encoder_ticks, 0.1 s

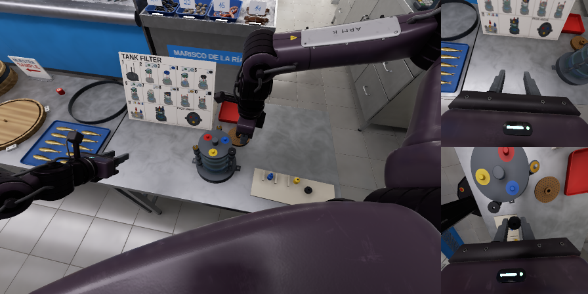R joints 109 47 -116 116 -74 6 -81, 425 -196 220, 0 0 -100, 84 -54 0, 26. L joints 92 78 -122 124 -16 -21 -92, 496 217 187, 63 -33 -70, -47 -88 0, 40. Torso joints 877. Base. Head -17 58. Camera 121 -19 713, 50 -15 -85, -29 -96 0
3288,2583,730,3364,1205,2121,1127,26,3089,2937,664,3456,1862,1810,1003,40,877,0,0,2048,1855,2711

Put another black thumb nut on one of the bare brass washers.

3306,2515,716,3293,1227,2164,912,18,3091,2938,664,3457,1861,1811,1003,40,877,0,0,2048,1856,2711
